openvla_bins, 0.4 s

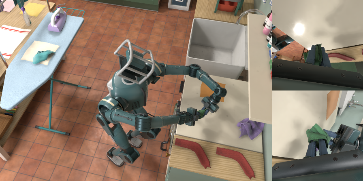R 421 165 1777, 72 -3 69, 12 -98 -17, 9. L 446 164 1808, -44 74 50, 54 67 -51, 15. Base. Camera 2458, 0 -61 -79

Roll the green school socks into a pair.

127 129 126 128 128 128 23 128 129 128 128 128 129 28 128 128 128
